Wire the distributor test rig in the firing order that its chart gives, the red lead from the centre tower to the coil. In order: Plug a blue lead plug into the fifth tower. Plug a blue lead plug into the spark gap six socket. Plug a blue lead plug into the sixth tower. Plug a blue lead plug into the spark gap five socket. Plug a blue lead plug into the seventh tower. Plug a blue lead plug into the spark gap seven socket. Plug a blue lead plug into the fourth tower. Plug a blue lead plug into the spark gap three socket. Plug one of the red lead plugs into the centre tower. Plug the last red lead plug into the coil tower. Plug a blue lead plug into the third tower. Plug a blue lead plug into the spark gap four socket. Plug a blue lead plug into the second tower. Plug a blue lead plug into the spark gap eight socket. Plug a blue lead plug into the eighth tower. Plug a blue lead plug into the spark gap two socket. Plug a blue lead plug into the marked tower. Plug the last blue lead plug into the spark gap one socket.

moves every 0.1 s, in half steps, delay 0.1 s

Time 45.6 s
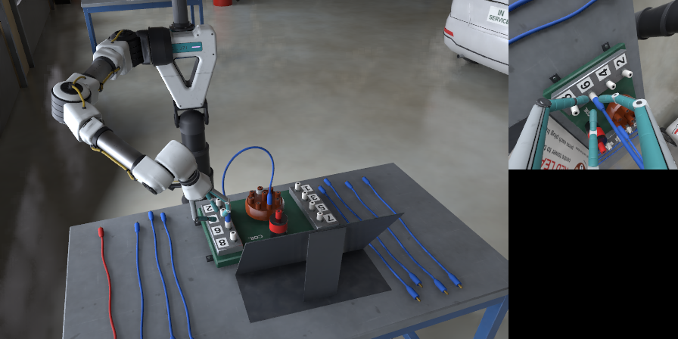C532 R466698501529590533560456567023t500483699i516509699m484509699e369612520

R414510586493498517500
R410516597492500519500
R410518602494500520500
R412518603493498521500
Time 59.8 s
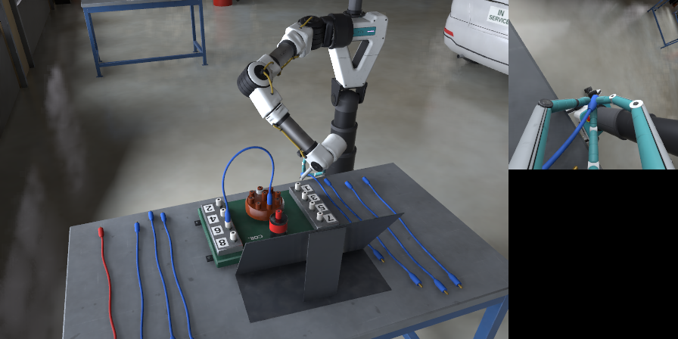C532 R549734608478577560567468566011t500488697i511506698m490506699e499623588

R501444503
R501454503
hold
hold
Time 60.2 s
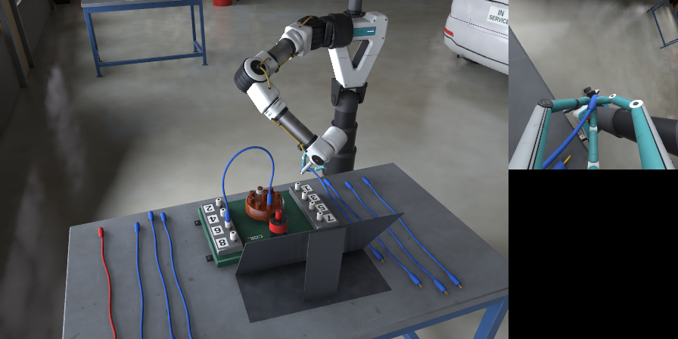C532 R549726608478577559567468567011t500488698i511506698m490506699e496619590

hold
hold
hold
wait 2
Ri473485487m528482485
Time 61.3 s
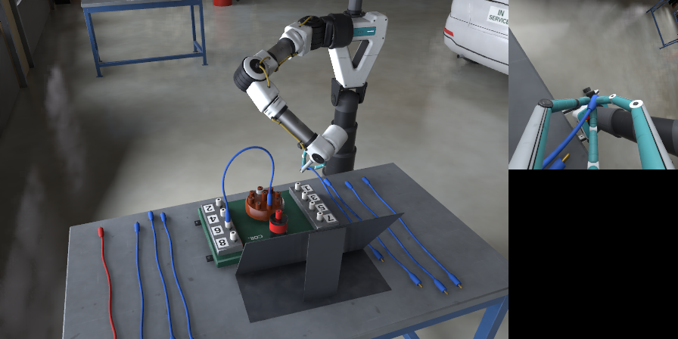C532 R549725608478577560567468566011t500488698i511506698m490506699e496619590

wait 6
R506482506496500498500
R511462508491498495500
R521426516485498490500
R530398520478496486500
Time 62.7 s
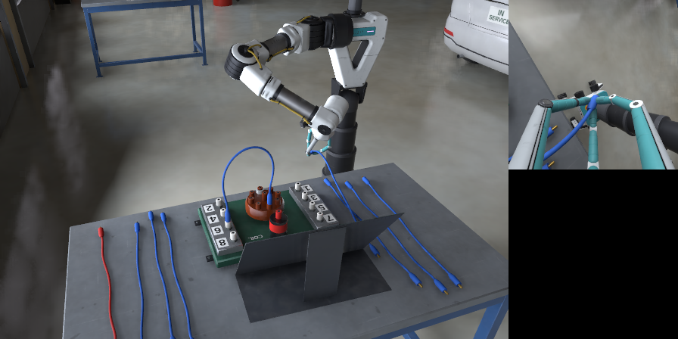C532 R555706611484587546563473573011t500488698i510506698m490506699e487608596

R535358528470494480500
R526360523471494482500
R511364508469494481500
R490376493469494481500e440472593
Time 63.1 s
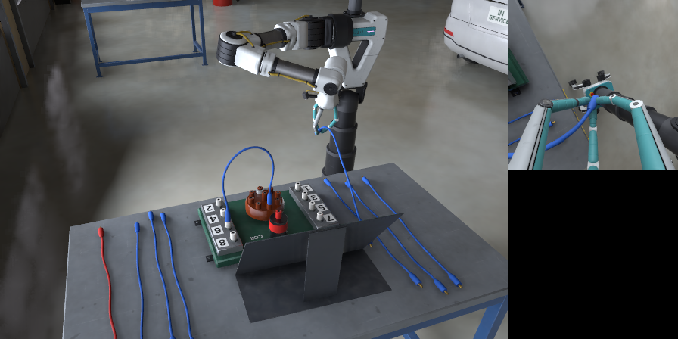C532 R561681614495596527557480580011t500488698i510506698m490506699e478598607

R461404470469494481500
R434434454468494483500
R411472437468494483500
R398500428465494484500
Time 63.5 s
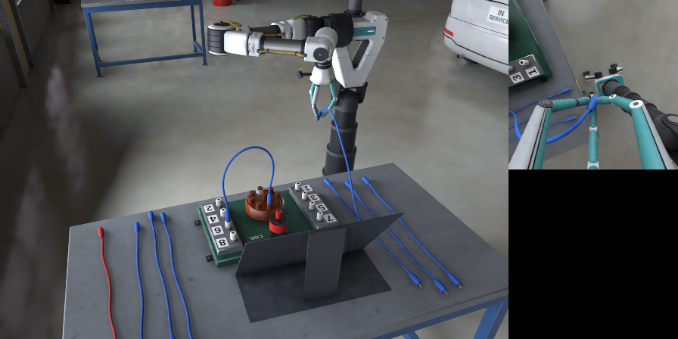C532 R555666607505599509552489585011t500488698i510506698m490506699e465600628

R391522424467494485500
R390532421465494486500
R390538421466494487500e484572666
R390540421466494487500
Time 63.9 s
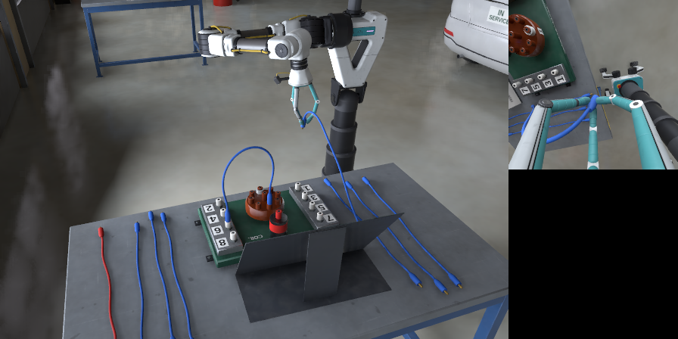C532 R541668595514599494549498587011t500488698i510506698m490506699e459609650

R389542423468494488500
R390542421473496490500
R392542418480498494500t500518493m529481484e505526550
R396540413488498498500e501512512
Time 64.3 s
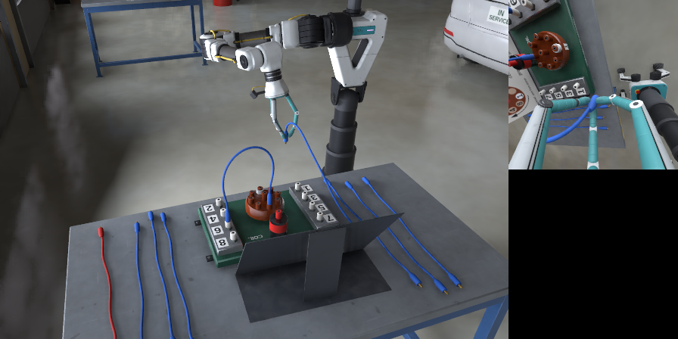C532 R523675581522595478547510588011t500488698i510506698m490506699e459617670

R400536406e498504478
R408532399496500500500
R419528392
R433524383
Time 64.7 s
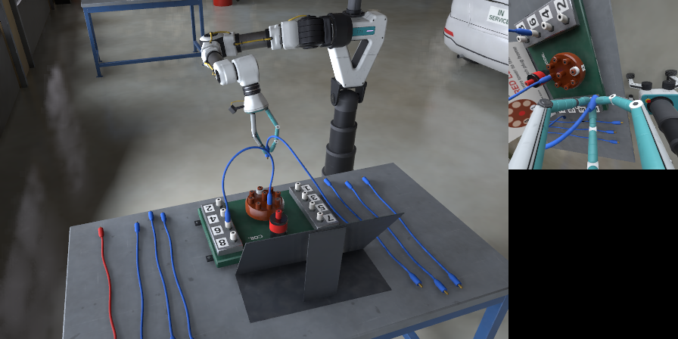C532 R504682563524593474546513588011t500487698i510506698m490505699e458617665

R452516373
R471508367
R490502366
R504502373
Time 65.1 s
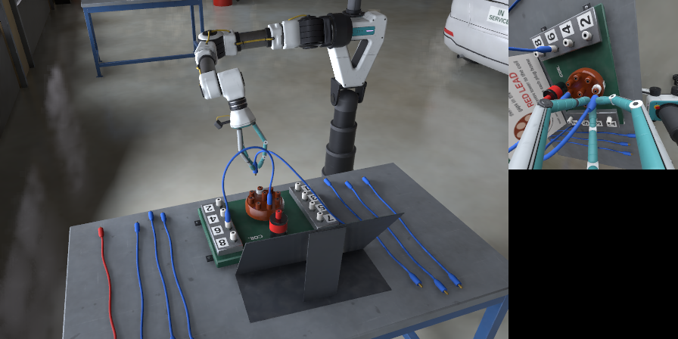C532 R496685545525593474546513588011t500487698i510506698m490505699e459611651

R513510394
R518518419
R516522449
R511520474
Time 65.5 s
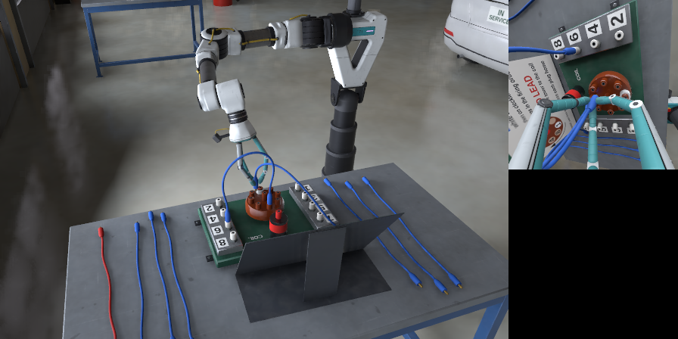C532 R497687526524593474546513588011t500487698i510506698m490505699e464605632

R507512490
hold
hold
R503496504
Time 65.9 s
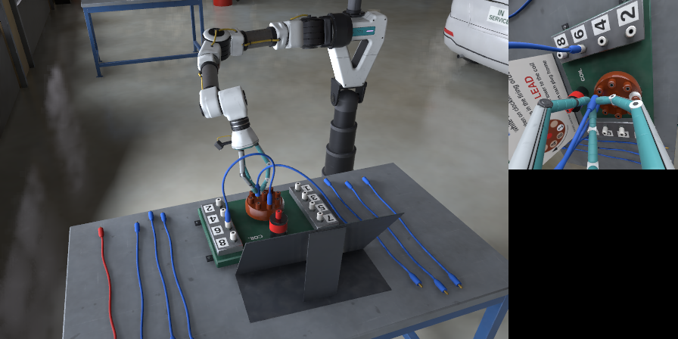C532 R498691522524593473546513588011t500487698i510506698m490505699e465604628

hold
Rt499519494i475484488m530483485
hold
hold
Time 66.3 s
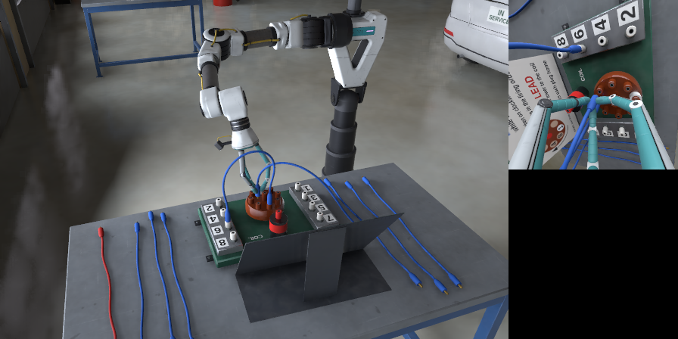C532 R498691522524593473546514588011t500487698i510506698m490505699e465604628

R503494504
Ri473486487m528483485
hold
hold
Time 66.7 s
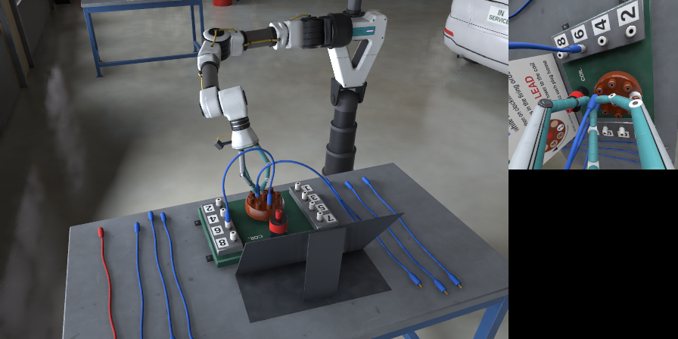C532 R498690522524593473546514588011t500487698i511505698m491505699e465604628

hold
Ri473487487m527482485
hold
hold
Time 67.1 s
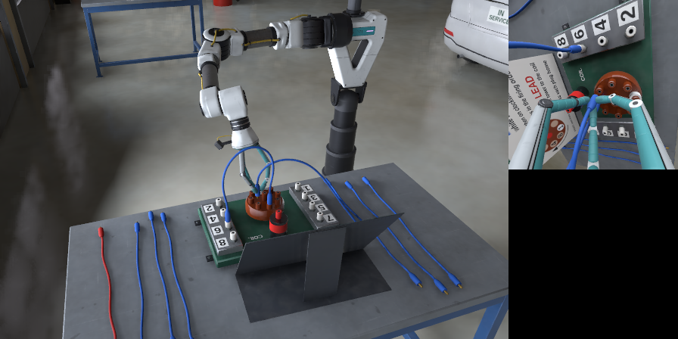C532 R498690522524593473546514588011t500487698i511505698m491505699e465604628

R503506506499502502500
R504518509500502504500
R506524510
R506520506
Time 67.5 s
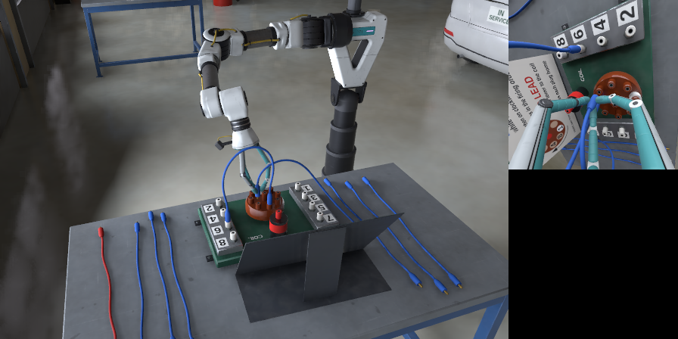C532 R499692522522594473547514587011t500487698i511505698m491505699e465604628

R508514502m527481485
R509512500
R508510502
R505510503
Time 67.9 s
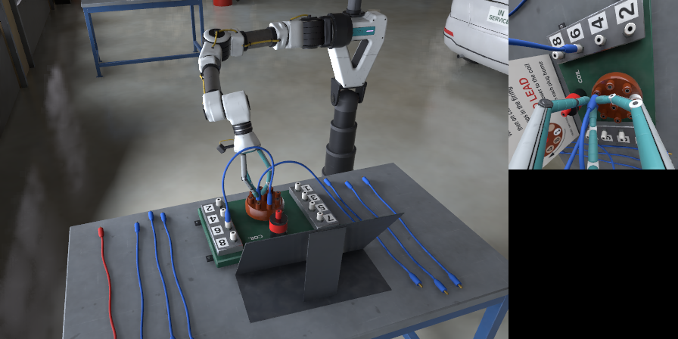C532 R499695522522594473547515587011t500487698i511505698m491505699e465604627

R503506504
Rt500520493i473488488
hold
R503504504502500501500
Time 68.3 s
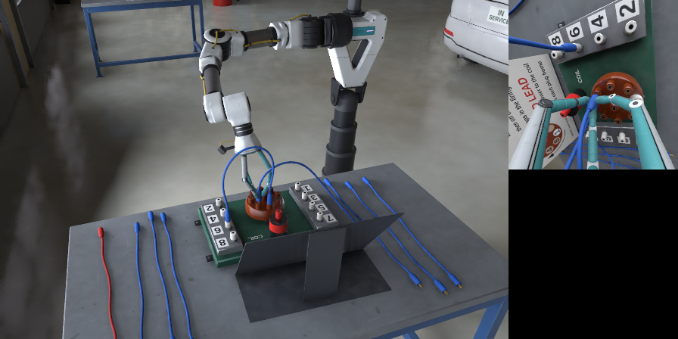C532 R500696522522594472547515587011t500486698i511505698m491505699e465604627

hold
hold
hold
hold
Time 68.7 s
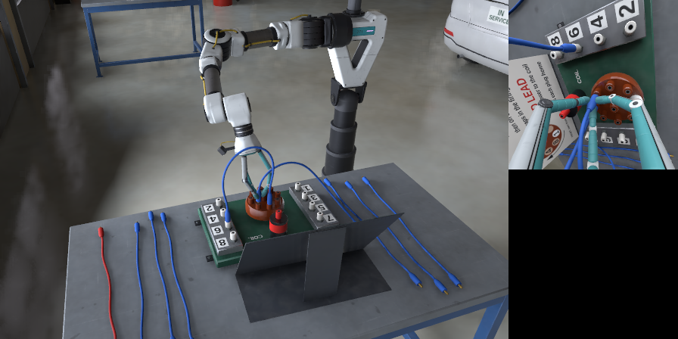C532 R500696522521594473547515587011t500486698i511505698m490505699e466604627

hold
R502500505498500495500t500523491i469486486m531479482
R499500506496500491500t500526489i466484483m534477479
R497500505496500491500
R500500504
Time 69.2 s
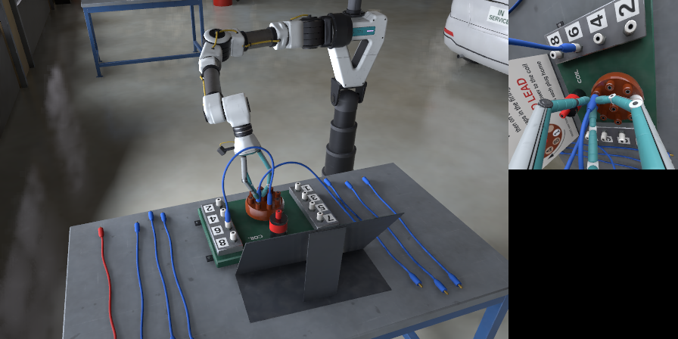C532 R499697523523593472547514587011t500487698i511505698m491505699e465605628

R503506504
R503514504m535476478
R503522504
R503524504
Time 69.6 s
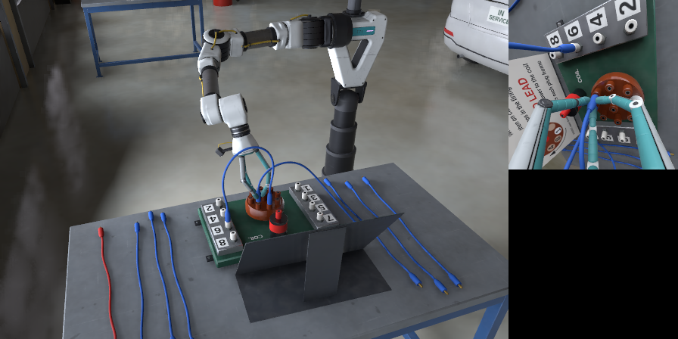C532 R499697523525592471547515587011t500487698i510505698m490505699e465605629

R503526504
R503530504
R503530504
R503520504t500527489i467481483m536482480
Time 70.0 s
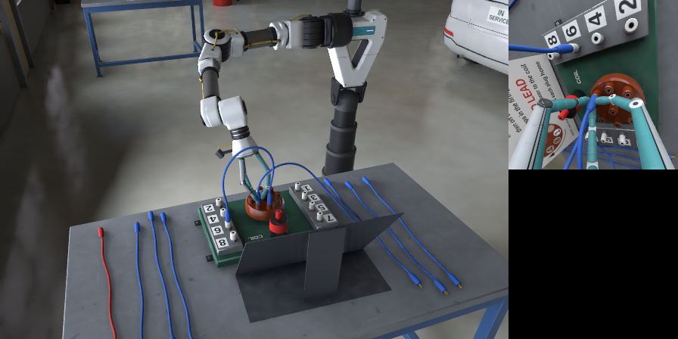C532 R499699523525592470548515587011t500487698i509505697m490503699e465606628

R503514504
R504506502
R504500502
R504494502
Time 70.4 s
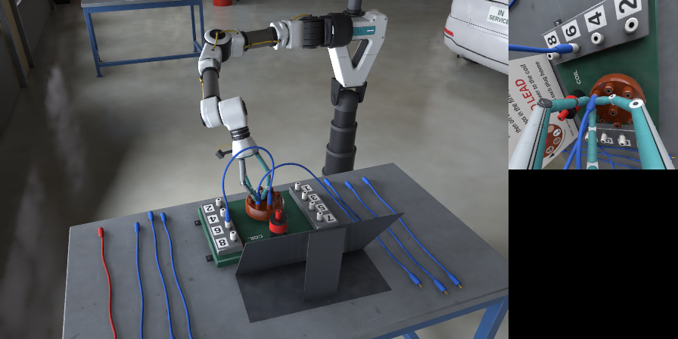C532 R499699523525592470548515587011t500487697i509505697m490504699e465606628

R505494503
R504494505
Ri466480481m536480480
hold
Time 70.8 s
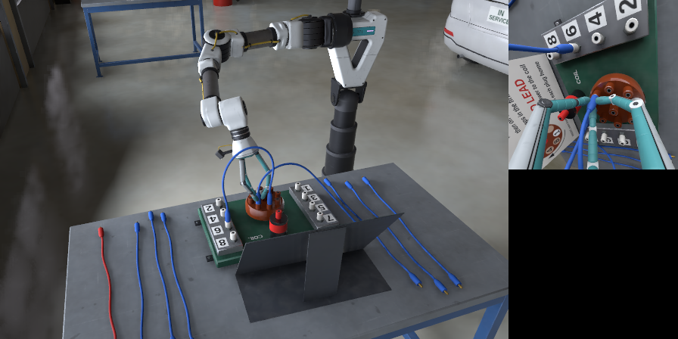C532 R499699523525592471547514587011t500487697i510506698m490505699e465606628

hold
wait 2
R505494503
hold
hold
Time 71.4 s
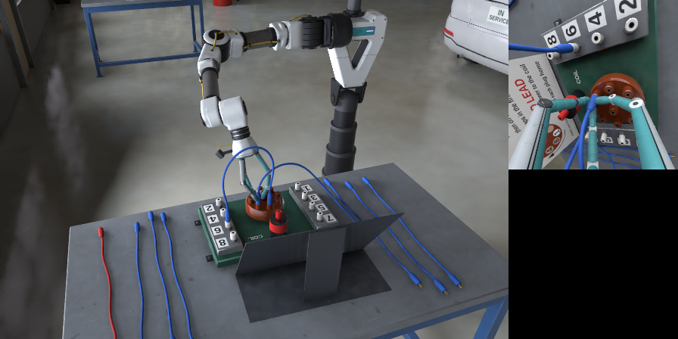C532 R499699523525592471547514587011t500487697i510505698m490505699e465606628

Rt500514495i481490492m518489492
R504496505t500499500i499500500m500500501
Ri501501500m499500500
Rt500499500i501501500m499501500
Rt500499500i501501500m499501499
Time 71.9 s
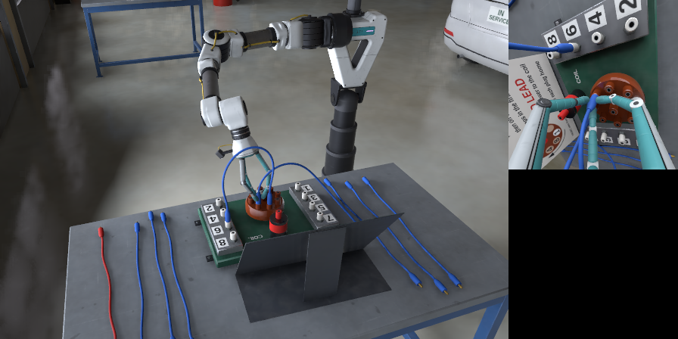C532 R499699523525592471547514587015t500484698i512506698m489505700e465606628

Rt500499500i501501500m498501500
Rt500499500
Rm499500500
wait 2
R499494506
R494486515
R487474529
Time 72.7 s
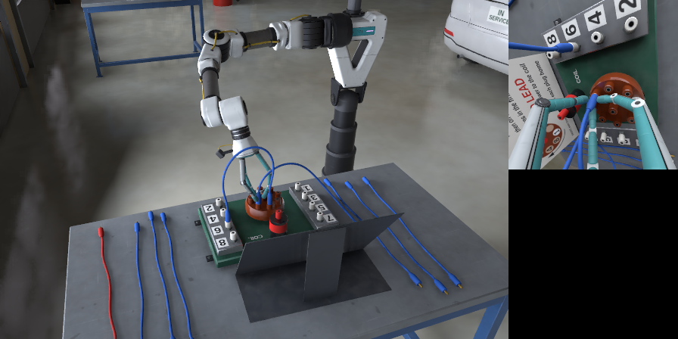C532 R499698523525592471547514587019t500482698i513507698m487506699e465606629

R481460549
R486454569t500495500i506504500m494504500
R503450583t500492501i507505501m492506500
R533454592t500494501i507504501m493505500
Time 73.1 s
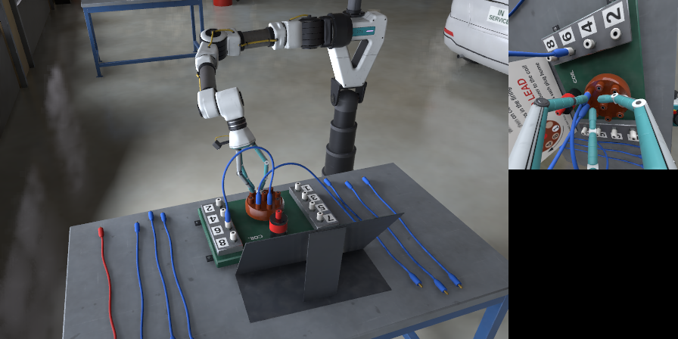C532 R497692532525592471548515587030t500477698i518510699m482510699e461607640

R565460595
R593466590i502501500
R613472578m499501500e496510534
R626480558500498500500e501506503
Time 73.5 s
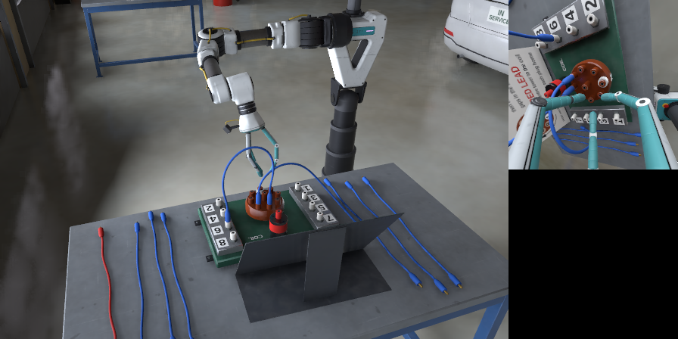C532 R509686547525592470548515587037t500475699i522512699m478512699e459609651

R633488534499496502500
R640496513500486504500
R642502496499472511500
R644506484498456517500
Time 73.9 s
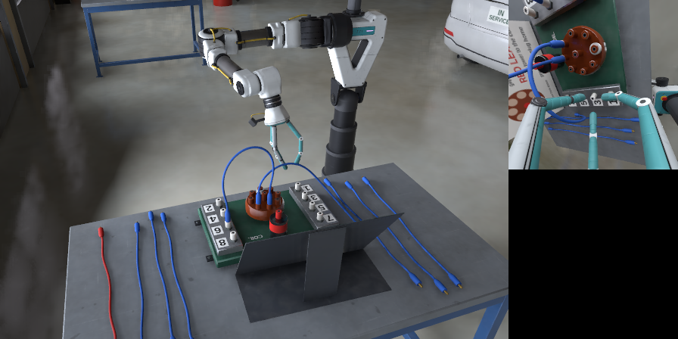C532 R528685551524592471544516588038t500475699i522513699m478513699e460608646

R645508475497442523500
R644510468496432525500
R640512461496426525500e583466347
R636514452497426523500e597466352
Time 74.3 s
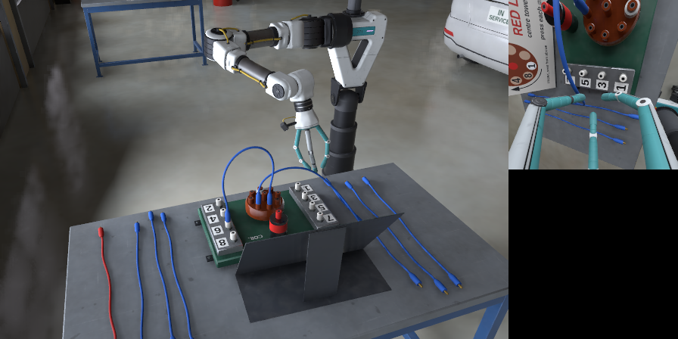C532 R551687546521595477511521597038t500475699i522513699m478513699e468602623

R630518442497424523500
R622520429498424521500
R611526414499424520500
R599528403500424518500
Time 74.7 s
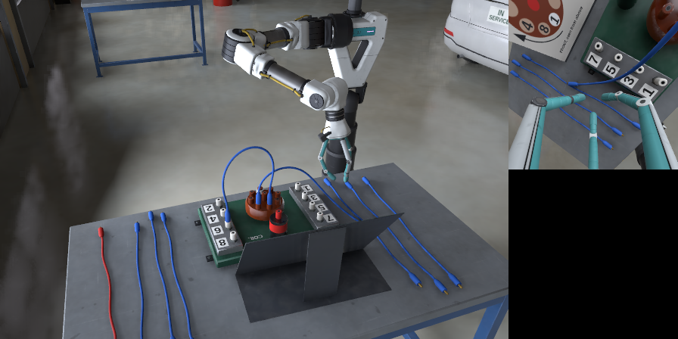C532 R572691537517597484466521592038t500475699i522513699m478513699e485597598

R586532394498424517500
R573534387499424515500
R564536384500426513500
R547534398501434512500
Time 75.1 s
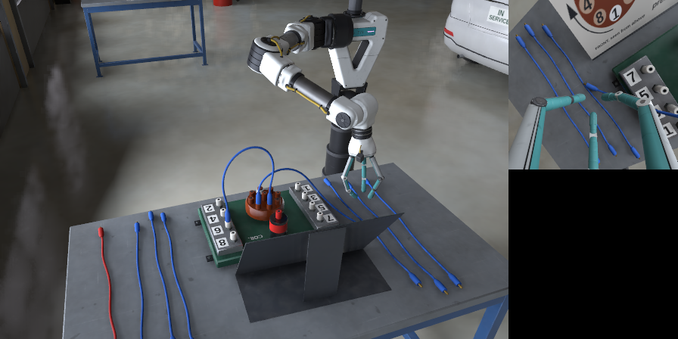C532 R585697519512599491429515569038t500475699i522513699m478513699e507600581

R528532422500446509500
R501528455499462506500
R474524489498478504500
R462518507
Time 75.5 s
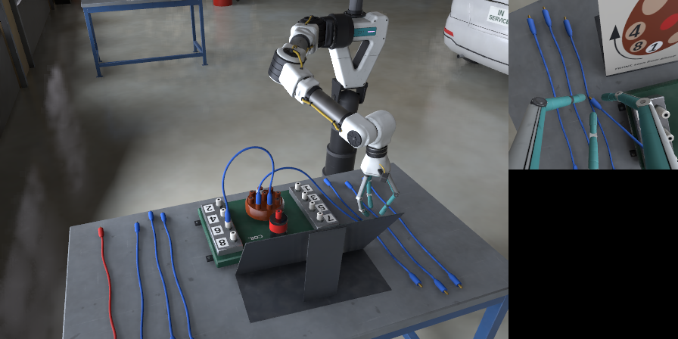C532 R588703507509600496411510544038t500475699i522513699m478513699e523607574

R463512514
R476508515
hold
hold
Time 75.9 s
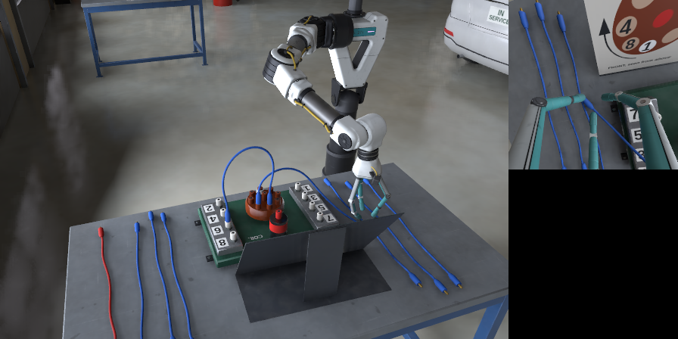C532 R583705508509599495410510543038t500475699i522513699m478513699e519608575

hold
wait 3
R499498502
hold
hold
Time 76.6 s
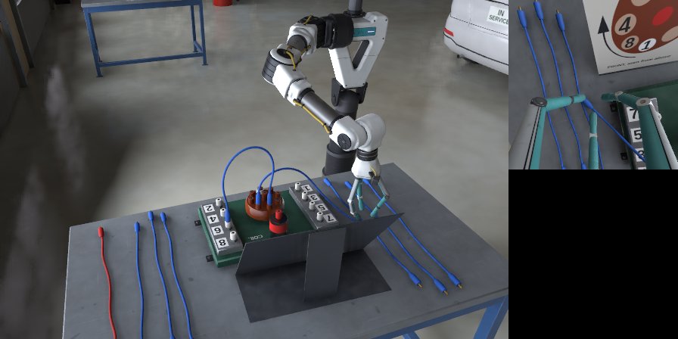C532 R583705508509600495410510543038t500475699i522513699m478513699e519608575

hold
hold
R500498504496502498500e491496504
R497500510492506494500
R493502517485512490500
